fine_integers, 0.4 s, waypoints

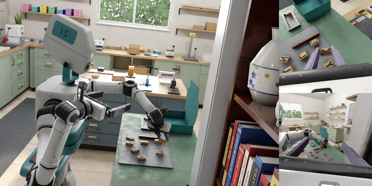R 330 -317 1330, 47 88 -7, 87 -48 -13, 128. L 590 190 962, 28 60 -75, 91 -41 1, 44. Base. Camera 449 -1414 1704, -2 96 -29, 99 5 10
33028,-31684,132971,-16549,-8476,-14270,12800,58975,19042,96212,-22050,-14283,-8509,4396,0,0,0

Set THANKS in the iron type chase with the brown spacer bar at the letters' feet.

33033,-31670,132954,-16562,-8476,-14270,12800,56590,30532,96339,-20861,-15416,-7926,3592,-3,-5,-3
